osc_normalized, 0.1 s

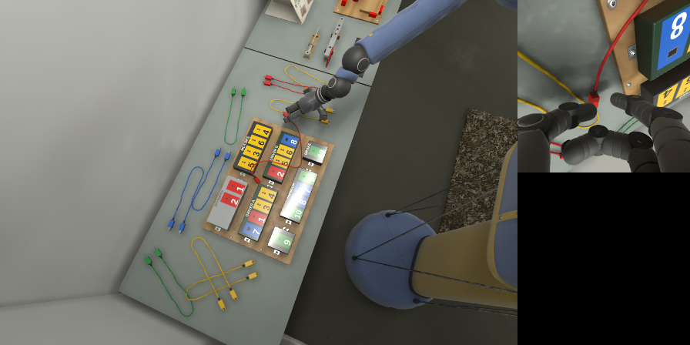R 787 -236 895, 58 17 -80, 35 83 43, 0, tips 0 -21 167, 15 18 178, -15 -26 119. Base. Camera 608 365 2005, 17 -27 -95, -92 -39 -5

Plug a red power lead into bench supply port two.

[0.004, -0.006, -0.011, 0.001, 0.000, -0.007, 1.00, 0.000, 0.000, 0.000, 0.000, 0.000, 0.000, 0.000, 0.000, 0.000, 0.000, 0.000, 0.000]
